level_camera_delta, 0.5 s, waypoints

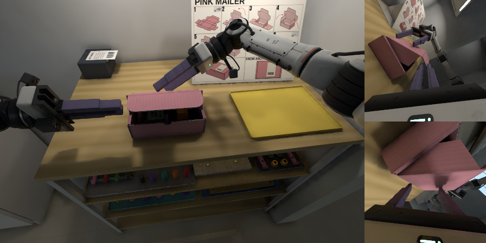R -57 330 438, -82 53 -23, -22 -65 -73, 90. L -155 282 297, 99 6 16, 10 -96 -27, 13. Head -8 48. Camera 422, 0 74 67, 100 0 0

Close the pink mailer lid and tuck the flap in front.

R500500500500500500501 L507468489513483549500 E500500
